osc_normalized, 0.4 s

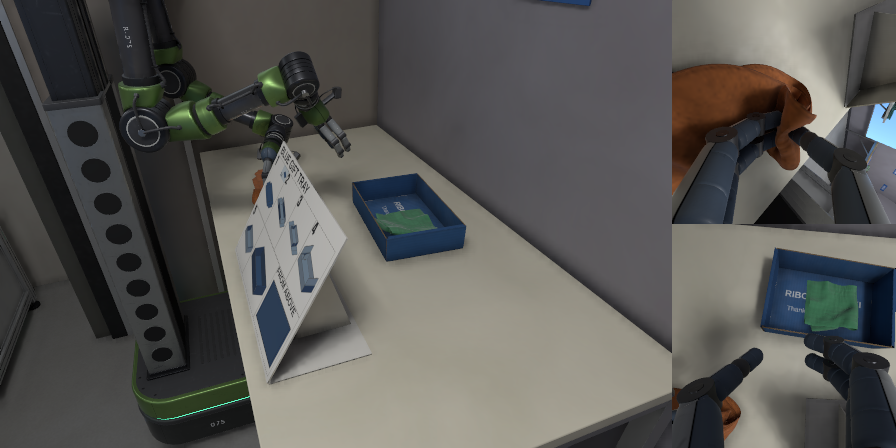R 462 -224 201, 50 0 -87, 16 -98 9, 42, tips 0 -30 145, 12 29 147, -12 29 146. L 291 -85 33, -28 -62 -73, -30 -67 68, 4, tips 0 12 146, 12 -9 147, -12 -10 146. Base. Camera 156 -1223 625, 24 81 -53, 95 -30 -4

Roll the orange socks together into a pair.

[0.000, 0.000, 0.000, 0.000, 0.000, 0.000, 0.32, 0.000, 0.000, 0.000, 0.000, 0.000, 0.000, 0.000, 0.000, 0.000, 0.009, 0.017, 0.009, 0.278, -0.123, 0.000, 0.38, 0.000, 0.118, 0.017, 0.000, -0.108, 0.009, 0.000, -0.102, 0.014, 0.000, 0.000, 0.000]
